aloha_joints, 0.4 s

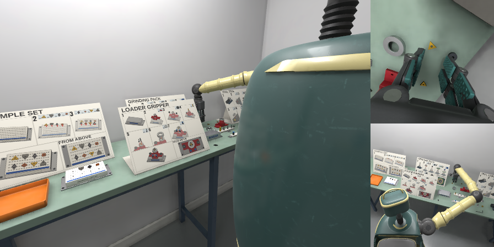R joints 121 61 48 85 101 79 -67, 777 -583 946, -1 -9 -100, 100 -9 0, 41. Torso joints 603. Base. Camera 35 418 1276, 64 -72 -28, -75 -66 -2
[2.115, 1.064, 0.829, 1.486, 1.763, 1.386, -1.169, 0.36, 0.603, 0.000, 0.000, 0.000]

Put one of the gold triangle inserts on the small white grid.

[2.072, 1.070, 0.813, 1.509, 1.742, 1.326, -1.171, 0.31, 0.603, 0.000, 0.000, 0.000]
